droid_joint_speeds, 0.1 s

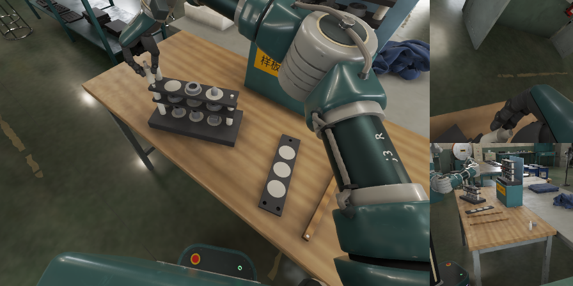R joints 99 -8 -84 53 119 -73 -45, 522 264 200, 0 -2 -100, -24 97 -2, 12, tips 15 32 124, 23 59 125, 6 60 125, -10 43 56, -22 42 51. Torso joints 615. Base. Camera 124 12 504, 54 9 -84, 17 -99 0

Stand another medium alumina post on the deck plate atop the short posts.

[-0.07, 0.02, -0.03, 0.07, -0.05, 0.07, 0.02, 1.00, 0.000, 0.000, 0.000, 0.000, 0.000, 0.000, 0.000, 0.000, 0.000, 0.000, 0.000, 0.000, 0.000, 0.000, 0.000, 0.000, 0.000, 0.000, 0.00]
